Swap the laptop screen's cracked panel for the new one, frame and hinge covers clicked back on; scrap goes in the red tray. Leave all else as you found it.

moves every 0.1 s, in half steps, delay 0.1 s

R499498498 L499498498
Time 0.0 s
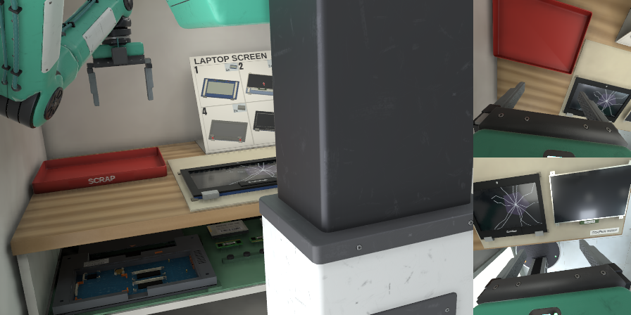C515 R547540504500600499595501530110e636497480 L433537526500600500595500530110e414518441

B500496501
B499487502
B497474504
B496461506
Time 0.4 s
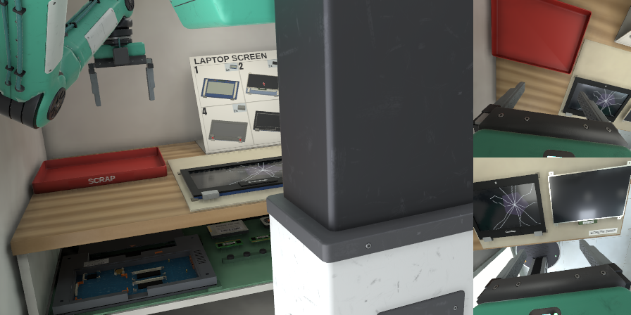C515 R549540505500600499595500530110e638497481 L435537526501600500595499531110e416518442

B495451508
B494444509
B494439509
B494438509
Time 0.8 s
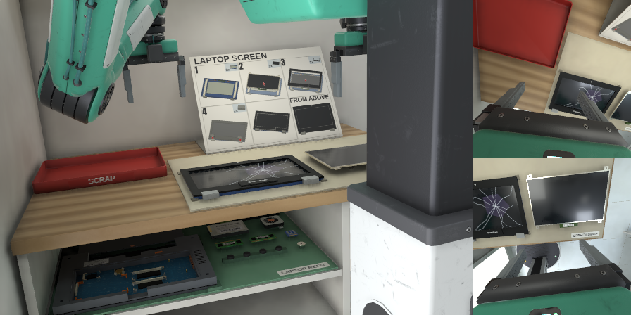C515 R569540511500600499595501532110e655497488 L454537529500600500594500533110e435518444

B494440510
B495445509
B495452507
B496462506
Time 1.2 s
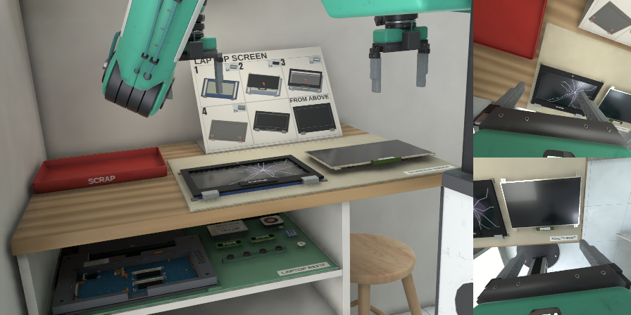C515 R590541518499600499594501535110e678497498 L476537533500600500593500536110e459518447

B497474504
B499487502
hold
hold
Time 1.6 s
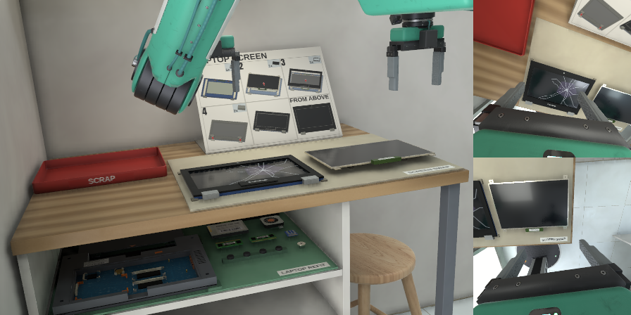C515 R598540521499600499593501536110e688497502 L483537534500600500593500537110e469518448

hold
hold
R488508493500502500460 L506506485500500500460e492502492
R465516484500502500460 L502518469500502500460e476504475
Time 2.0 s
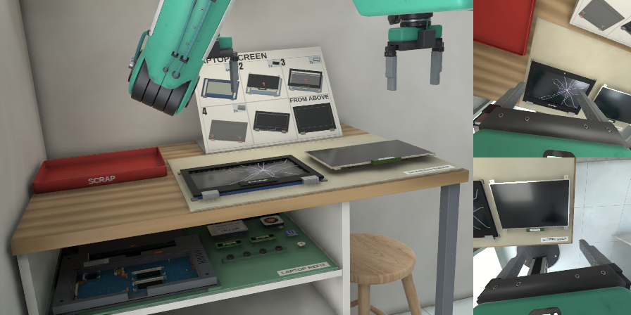C515 R597541520500600499593501536110e688497502 L483537534500600500593500537108e470518449

R439526473500502500460 L498532454500504500460e460506458
R424534467502504501472 L500542440500504500460e448504447
R417540463500506500500 L504548433500504500460e438496440
R417542463500506500500 L507548429501506498460e432484438
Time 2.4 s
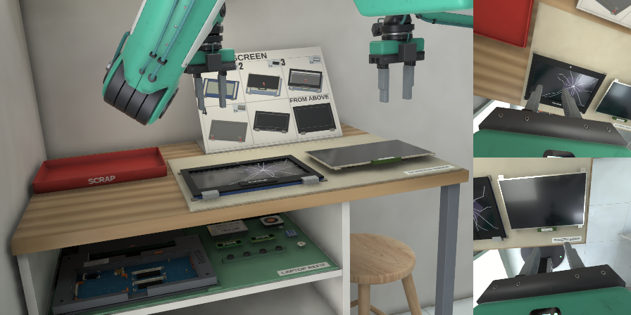C515 R584548515500600499594501533050e677506504 L483545523499600500594501534030e461520440

R417542463502504501500 L507550427501506498500e436480439
R417542463502504501500e419526516 L507550427500506500500e456494441
R417542463500506500500e419518516 L507550427498506499500e475510437
R416542465500506500500e417528502 L509550428499506498500e486516436
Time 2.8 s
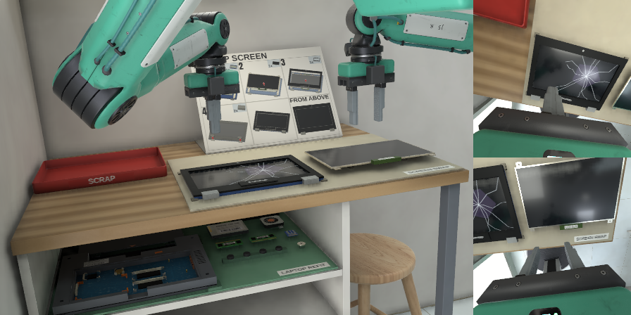C515 R565557507500600500595500530050e659515506 L485556508499600500595501530000e448517426

R417542463499504502500e416534490 L509550428501504498500e488514437
R417540463501504502500e419534484 L507550427500504500500
R419540464502506501500e420530483 L506546431500506500500
R424538467e423514492 L508542438500506500500
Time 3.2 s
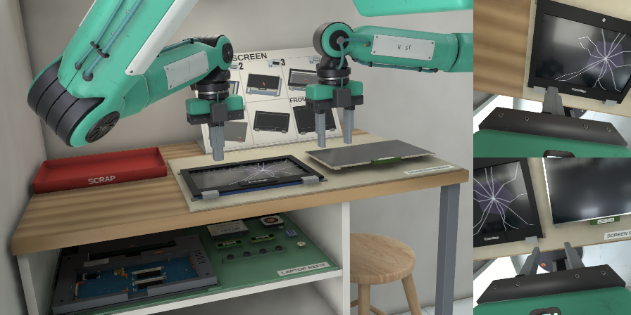C515 R547567499500600500597500526050e641522505 L486567493500600500596500527000e445520411

R439530473499504502500e440496507 L507534452
R459520483e459494506 L505522466500502500500
R480510490 L503510482
L503502495
